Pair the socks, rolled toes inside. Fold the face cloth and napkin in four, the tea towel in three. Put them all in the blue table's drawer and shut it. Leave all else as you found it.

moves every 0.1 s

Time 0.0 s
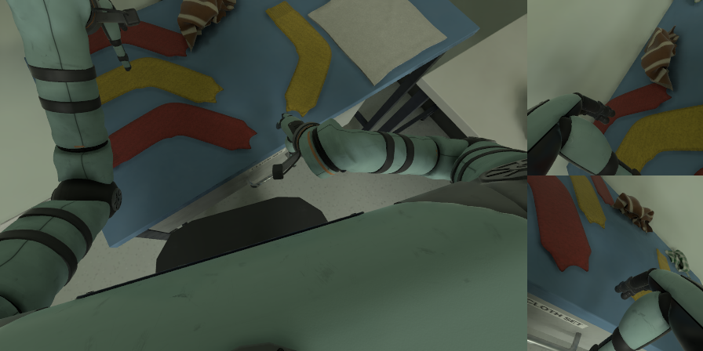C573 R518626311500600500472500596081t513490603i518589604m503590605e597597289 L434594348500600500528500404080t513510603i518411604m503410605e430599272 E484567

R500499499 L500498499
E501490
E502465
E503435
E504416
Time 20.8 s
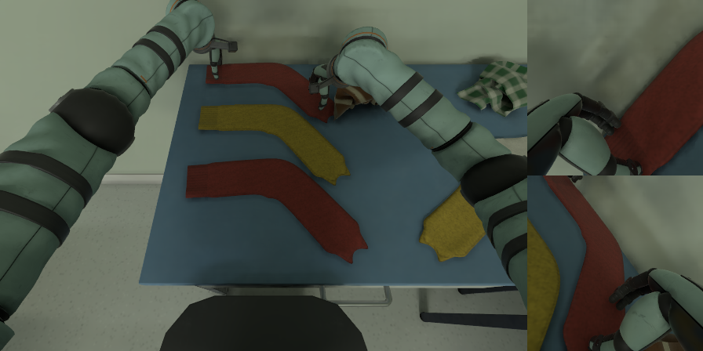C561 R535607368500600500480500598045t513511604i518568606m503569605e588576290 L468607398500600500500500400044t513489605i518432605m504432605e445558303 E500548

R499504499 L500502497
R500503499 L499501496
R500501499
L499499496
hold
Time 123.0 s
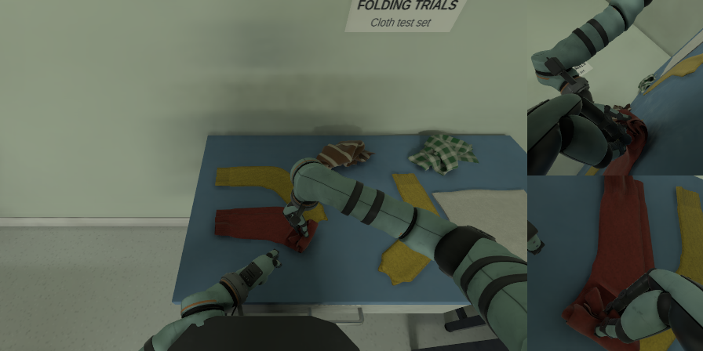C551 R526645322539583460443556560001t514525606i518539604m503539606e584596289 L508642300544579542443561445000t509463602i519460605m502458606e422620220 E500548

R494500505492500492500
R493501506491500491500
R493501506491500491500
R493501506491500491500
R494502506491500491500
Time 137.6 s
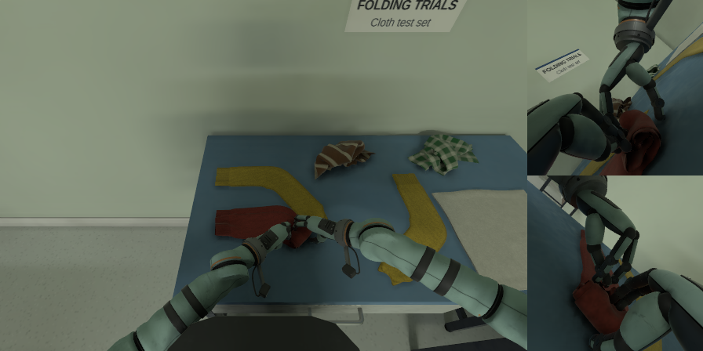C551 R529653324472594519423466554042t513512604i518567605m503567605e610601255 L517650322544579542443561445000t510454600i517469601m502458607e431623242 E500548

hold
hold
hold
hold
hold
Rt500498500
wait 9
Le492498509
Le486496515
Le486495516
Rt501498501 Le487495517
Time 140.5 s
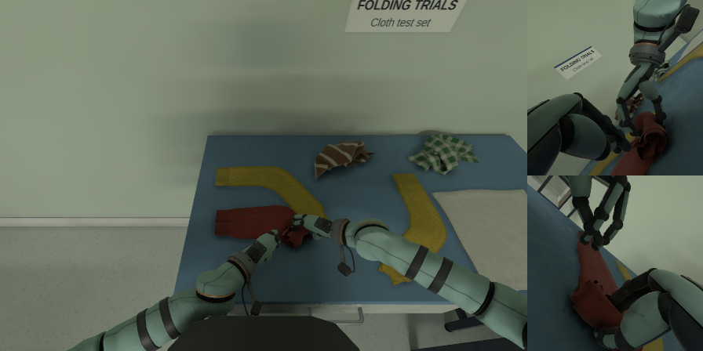C551 R526653326470593521424463554022t513522604i518557605m503557605e608602257 L509643313539578548450562439000t510454600i517467602m502458607e416619242 E500548

R498501501t499502501i500495500m500495500 L492496487500489500500t502498501i501499499m502505496
Rt499502501i500494500m500495500 L492497488500489500500t501506503i501496500m501503498
R498501500t499503500i500494500m500495500 L493498488500490500500t500508503i502495501m501503498
Rt499504500i500494500m500494500 L494498489500490500500
Rt500505500i500493500m500494500 L494498489500489500500e516500470
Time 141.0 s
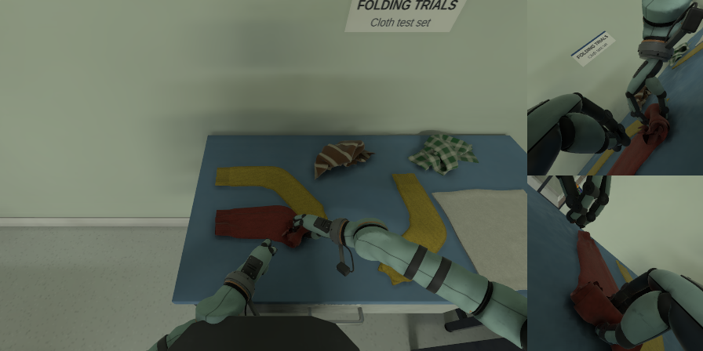C551 R526653326469593521424463554013t513526605i518551606m503551606e608602257 L504642307529579554463562430000t511455602i519463602m502456607e423621224 E500548

Rt500505500i500492499m500493499 L494499488500489500500t498510503i502495502m501502499
R499501500t500506500m500492499 L496499490501491500500
Rt500504499m500497498 L497499494501495500500i502496502
Rt502520493i498483494m501491496 L499499498t497510503i502496502
Rt504534483i497473488m501486493 Li503496502
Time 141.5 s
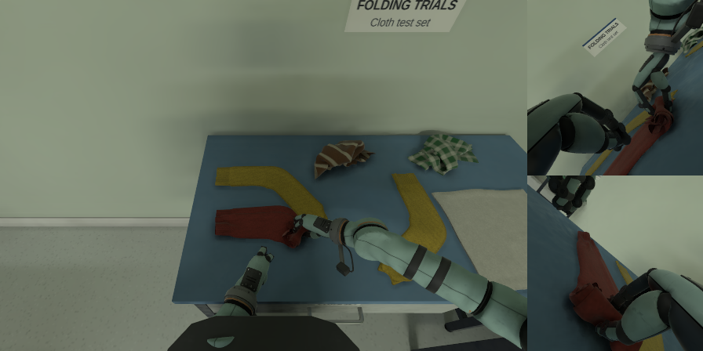C551 R526653327469593522425462554007t513528605i518548607m503548606e608602257 L502642303522578558473562427000t512455603i520462602m503456607e429620213 E500548

Rt506541475i497469482m501483491 Lm500502499
Lt496509502
Ri497471483
hold
Lt497507502
Lt497504501i500501500m500501499
Rm501484492 Lt497507501i500499500m500500499
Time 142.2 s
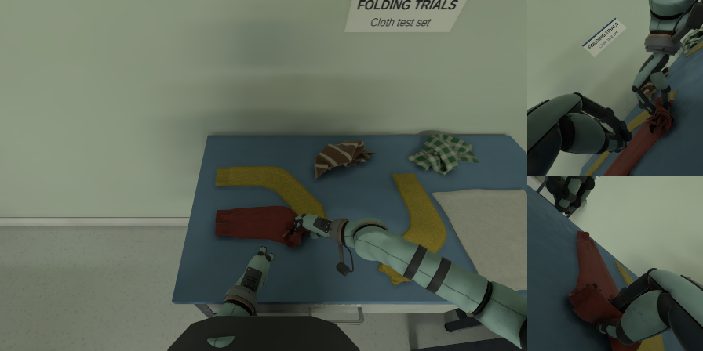C551 R526653326469593522425462554003t513529605i518545606m504546606e608602257 L502642303522578558473562427000t511458604i522459604m503457606e429620213 E500548

Rt506540476
Rt506540475m501484491
Rt506541475i496470482 Lt498503501i499502500m500501500
Rm502484491 L499499501t498502501
hold
Lt498504501
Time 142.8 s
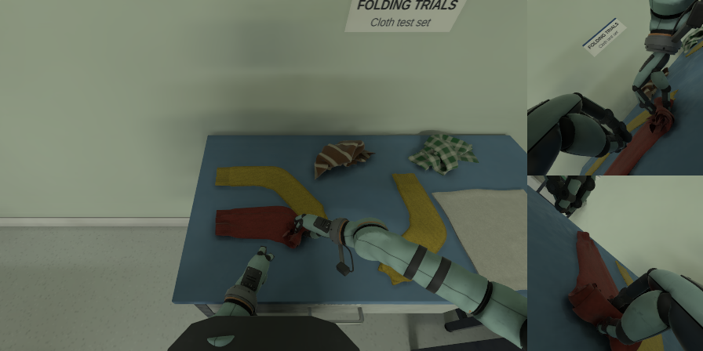C551 R526653326469593522425462554003t513529605i518544606m503545606e608602257 L502642303522578558473562427000t511459603i521460604m503458606e429620213 E500548

Lt498505501
hold
Lm499500500
hold
hold
hold
hold
Li499500500
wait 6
Lm500499500
hold
Li499501499
hold
Lt499504500
hold
Lt500502500i500502499
Lm500501500
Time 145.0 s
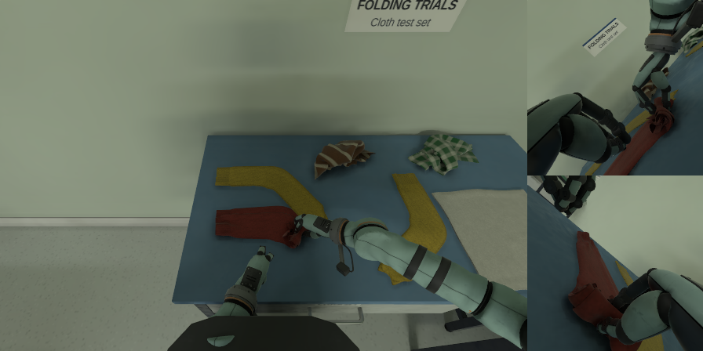C551 R526653326469593522425462554003t513529605i518544606m503545606e608602257 L502642303522578558473562427000t510460603i520461603m502457606e429620213 E500548

R499500500499499497500
R498498500497499495500
R497495501494499492500
R496493501493499489500
R495491502493499488500
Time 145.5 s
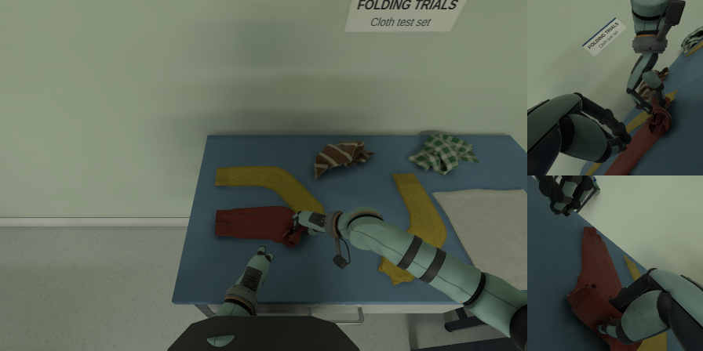C551 R525651326482597513420478555003t513529605i518544606m503545606e606603260 L502642303522578558473562427000t510461603i520461603m501458607e429620213 E500548

R495490502492498488500i496471483
R495490502492497488500
R495491502492497488500
R495492502492497488500 Li499501500m501500499
R494492502493497488500
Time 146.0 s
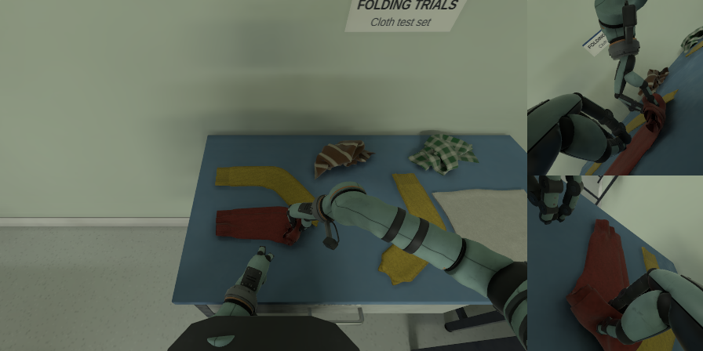C551 R523648327502600499415502553003t513528605i518543606m503545606e601598273 L502642303522578558473562427000t510461603i520461603m502458606e429620213 E500548

R494492503493496488500
R494493503493495488500
R494493503493495487500 Lm500501500
R494493503494495487500
R493493503494495488500
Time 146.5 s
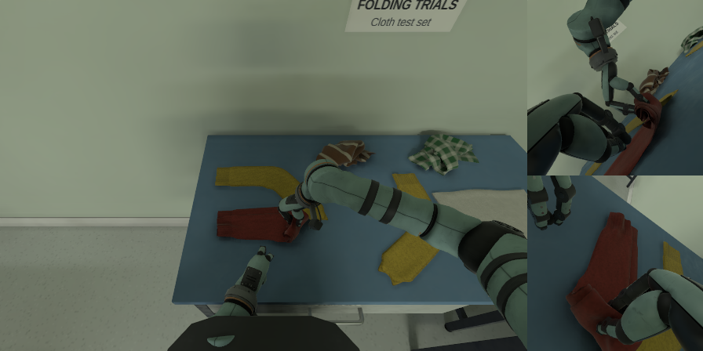C551 R521645329528595487415531542003t513528605i518543606m503544605e593591288 L502642303522578558473562427000t510461603i519461603m502458606e429620213 E500548

R494494502494494488500i496472483
R494495502495494488500
R493497502495494488500
R492498502495495487500
R492498502496495487500
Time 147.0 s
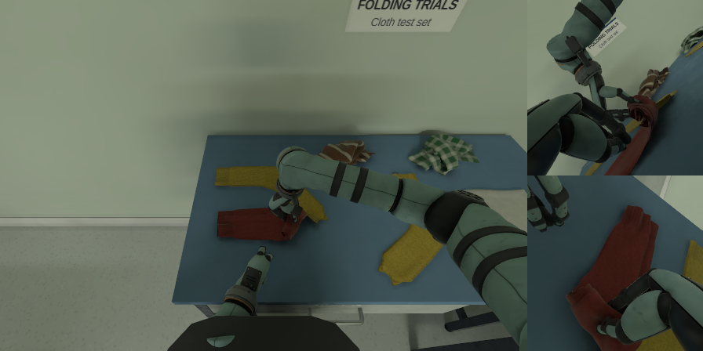C551 R518643331551584482421554529002t514528605i518543606m503544605e580585299 L502642303522578558473562427000t510461603i519461603m502458606e429620213 E500548

R492499502496494487500 Li500501499
R492500502496494487500
R492500502496494488500
R491501501497494488500 Lt499502500i500501500
R491501501498494487500
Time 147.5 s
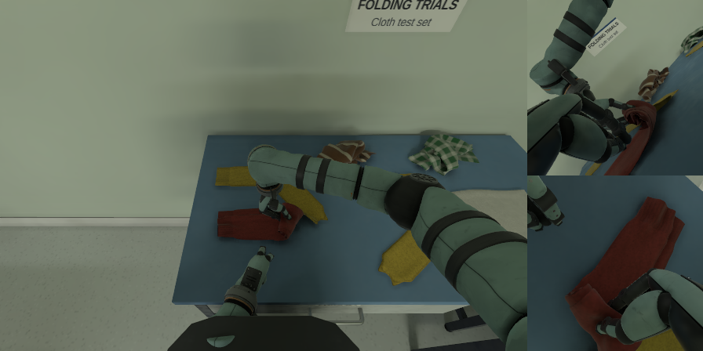C551 R515644332572568483434574516002t514528605i518543606m503543605e563581304 L502642303522578558473562427000t510461602i520461603m502458606e429620213 E500548

R491502501498494487500
R490503500498494487500
R490504500498495487500 Lt499501501
R491508500498495489500
R492509500499495491500
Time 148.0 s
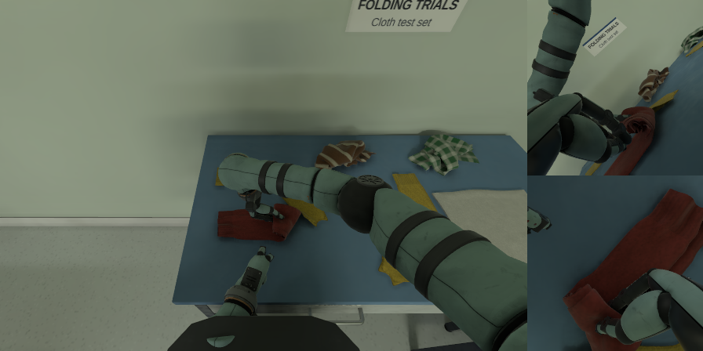C551 R510647333587548488452588506002t514528605i518543606m503543605e543580302 L502642303522578558473562427000t510461603i520461603m502458606e429620213 E500548

R494508499500496493500
R496505499500498496500
hold
hold
R501499499501499500500
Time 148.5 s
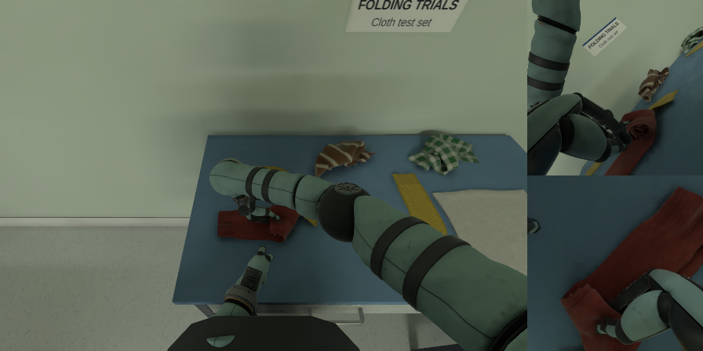C551 R508649333589544490457590505002t514528605i518543606m503543605e534581299 L502642303522578558473562427000t510461603i520461603m502458606e429620213 E500548

hold
hold
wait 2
R502498499
hold
hold
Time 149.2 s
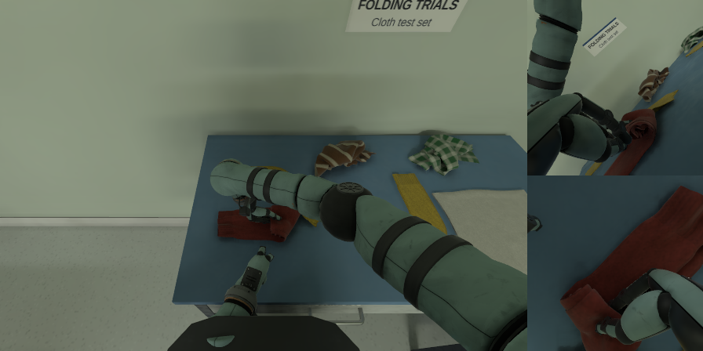C551 R509649333589544491457590505002t514528605i518543606m503543605e535581299 L502642303522578558473562427000t510461603i520461603m502458606e429620213 E500548

hold
L501498499m499500500
L502498501500499500500t500502500i499501500
L504498504500498500500
L506497507500497500500t500502500i499501499
L507496509500497500500m501500499
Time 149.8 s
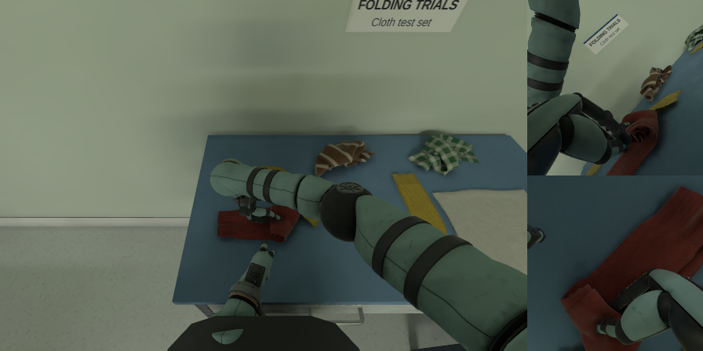C551 R509649333589544491457590505002t514528605i518543606m503543605e535581299 L504641305520578559475562426000t510461602i519462603m501458606e433621214 E500548

L507496511500496500500
L507497512500496500500
L507497512499496500500e510503514
L507497512499496500500m500501500e507503519
L507498512500496500500e510502515
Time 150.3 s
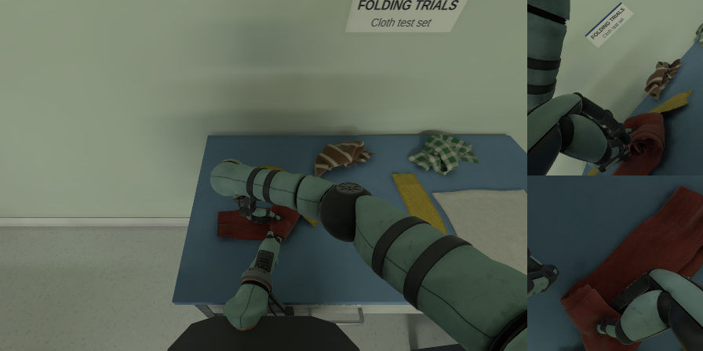C551 R509649333589544491456590505002t514528605i518543606m503543605e534581299 L507641312516579559481561423000t510461602i519461603m502457606e439623220 E500548

L507498512500496500500e513502511
L506498512500496500500e511502514
L506499512500495501500e508502517
L505499513500495501500e509501516
L504500513500496500500
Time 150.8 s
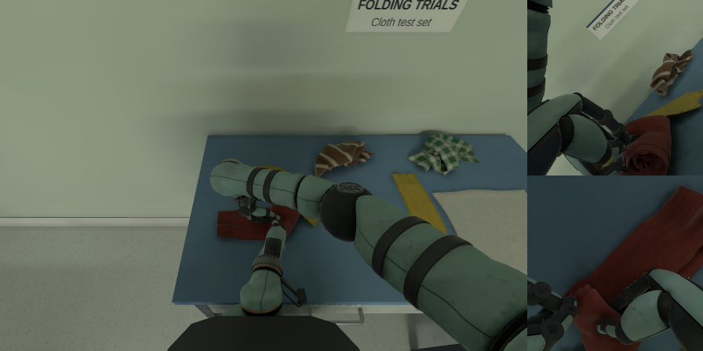C551 R509649333589544491457590505002t514528605i518543606m503543605e534581299 L510641320510579560487561422000t510461602i519461603m502458606e445623228 E500548

L504503513500496500500e508500514
L504505512500496500500e504500517
L502507509e502500515
L502509507500499500500e499500513
L501511505t501495498i499507497m501507498e497500513
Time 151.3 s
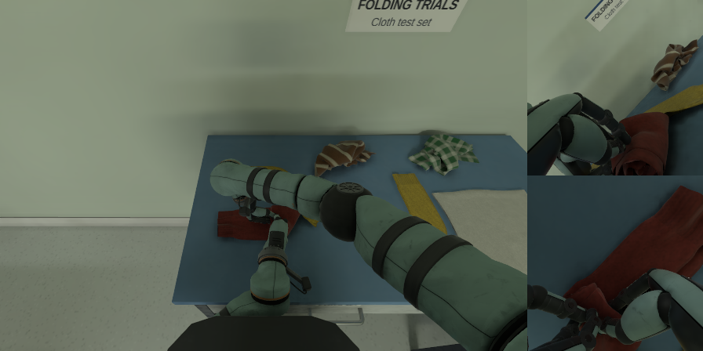C551 R509649333589544491457590505002t514528605i518543606m503543605e534581299 L512645326507579561491561422000t510461602i519462603m502458606e447623235 E500548

L500511503t503480490i497515493m502512495e496500511
L499510501t506469479i495520488m503515491e497500507
L499508500t506468479i496518489m502515491e499500504
Ri496468482 L500505500t506468478i497520486e500499502
R500496498499500499500 Le500500502
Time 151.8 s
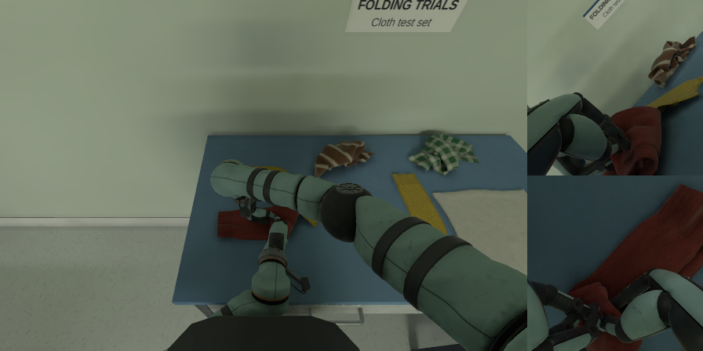C551 R509649333590544491457590505002t516530605i518547607m504543605e534581299 L512648326507579561491562422000t511458601i517468601m503460605e446623238 E500548

Ri496467481 L500503500
Lt506471479i497518487
Lt507471480i497518488m502515491
hold
Li497518487
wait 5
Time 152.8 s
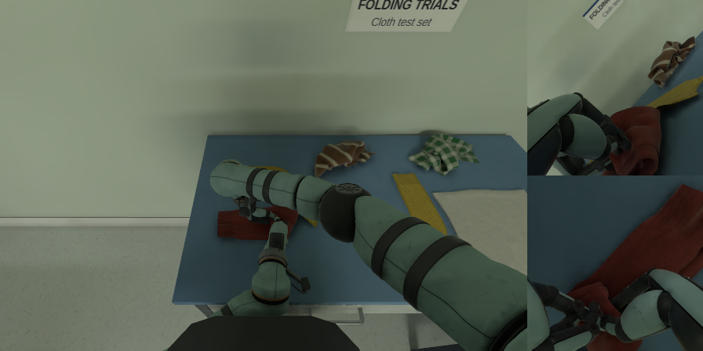C551 R509649333590543491457590505002t516530605i518547607m504543605e534581299 L512648326507579561491562422000t511455601i517467602m503461605e446623238 E500548

R499496499
R498496499500500501500t502535480i497473485m501490494e499494502
R497495499500501502500t499515493i499490495m500502498e499492504
R496494499499501502500t497495499i500508499m501513500e498494503
R495494499499500502500t496489500i500510498m501515501e497496501
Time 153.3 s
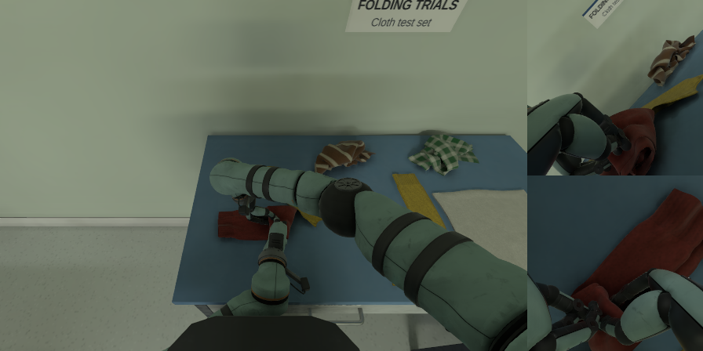C551 R508648333589545490455589505010t515529604i518553607m503550604e534579300 L512649327507579561491561421000t511455601i517467602m503462605e446623238 E500548

R495495499t496487500i500508497m502514501e497497500
R496495499500500502500t497490500i500506498m501507501
R496496499t499497500m500501500
R496496500500500502500i500500501
R496496500t501502501i500498501
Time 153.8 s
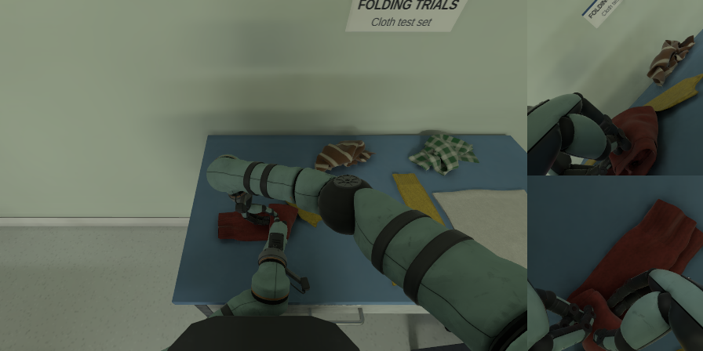C551 R505647333587548490452588505028t512519604i518560605m503559605e533578301 L512649327507579561491561421000t511455600i517467602m503461605e446623238 E500548

R497496499501500501500e498494502
R497496499501500502500e499494504
R497495500i500499500
R496496500500500502500
R496496500
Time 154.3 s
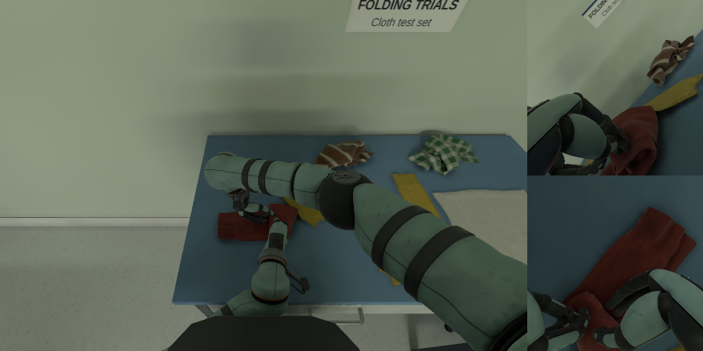C551 R503646334586551491450586505025t513521605i518558605m503558605e533576301 L512649327507579561491561421000t511455600i517467601m503461605e446623238 E500548

R497496499500500501500
R497496499500500501500
R497496500500500502500
R497497500
hold
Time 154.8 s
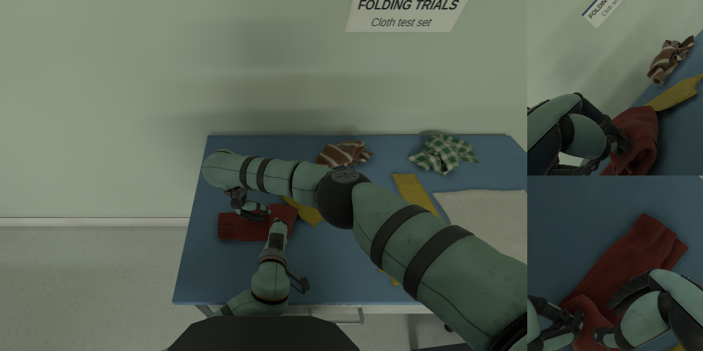C551 R501645334585553491448585505025t513521605i518558605m503558605e532575301 L512649327507579561491561421000t511455600i517467601m503461605e446623238 E500548

R500498499
R500498499
hold
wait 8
R501495500501501503500t500499499i500501500
R502491500501501506500t500494499i500506500m500506500
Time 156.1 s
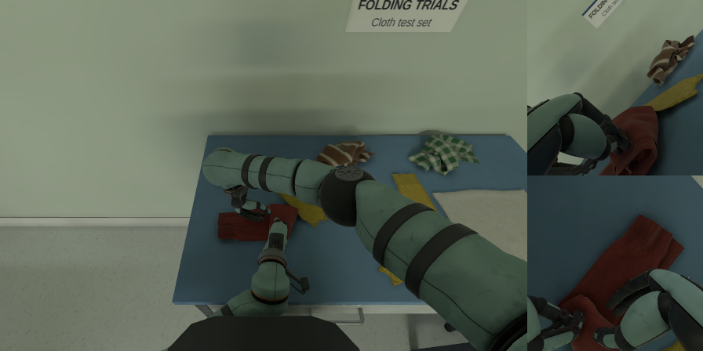C551 R501643334583555490445583506026t513520605i518559605m503559605e534574302 L512649327507579561491561421000t511455600i517467601m503461605e446623238 E500548

R504487501501500509500t500490500i500510500m500510500
R506484502501501512500
R506483502501502513500
R506485502501502514500
R507488501501501514500
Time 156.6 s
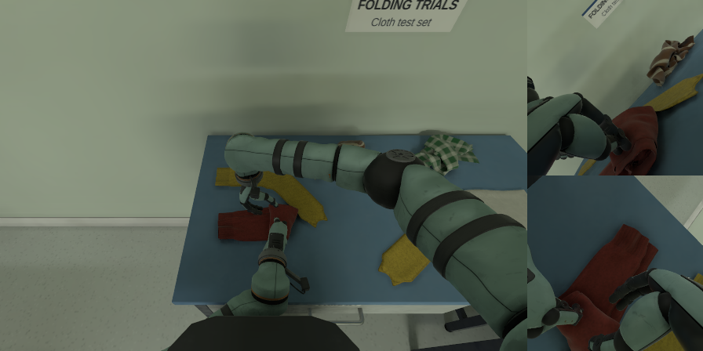C551 R503636336567574491427568509044t513511605i518568605m503568605e552571308 L512649327507579561491561421000t511455600i517467601m503461605e446623238 E500548

R507490500502501514500
R507493500502502515500
R508497499501502514500
R508498499502502514500
R508498499502502514500
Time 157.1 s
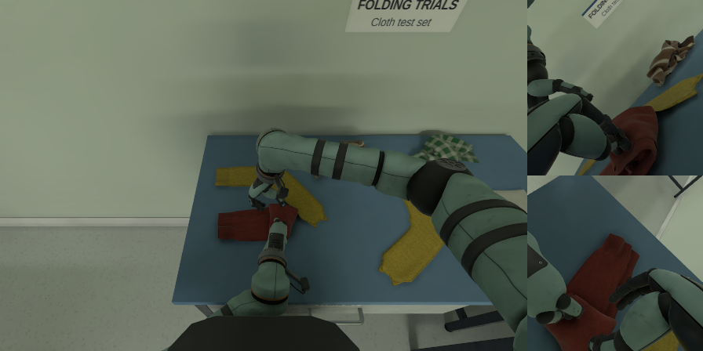C551 R506635336544590493412545514045t513511605i518568605m503568605e570574306 L512649327507579561491561421000t511455600i517467601m503461605e446623238 E500548

R508499498502502514500
R509499499502502514500
R509499499502503514500
R509500498503503514500
R509500498503502514500
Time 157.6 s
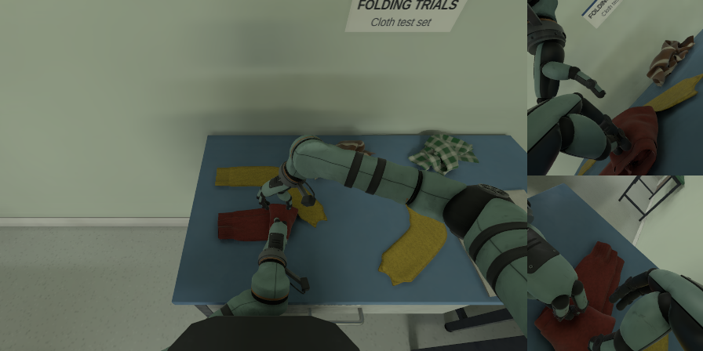C551 R510635336518598496404518520045t513511605i518568605m503568605e586581298 L512649327507579561491561421000t511455600i517467601m503461605e446623238 E500548

R510501498503502514500
R510501498503502514500
R510502498503502514500
R509502498503503514500
R509502498503503512500
